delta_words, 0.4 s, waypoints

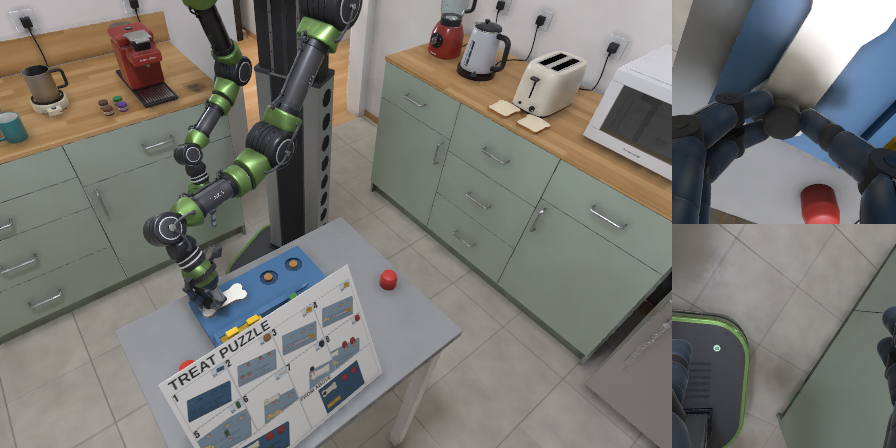R -466 1105 1117, -33 92 -20, -93 -29 21, 126, tips 0 -75 146, 12 74 147, -12 74 147. L -282 911 616, -1 100 1, 89 1 -45, 17, tips 0 18 145, 12 -16 146, -12 -16 146. Base. Camera 1826, 3 71 70, 100 -4 0

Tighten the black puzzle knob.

R right 0t500500500i500500500m500500500 L up 1 near 1 tipnear 1 cw 50 close 15t500483493i500513495m500514495 B500500500
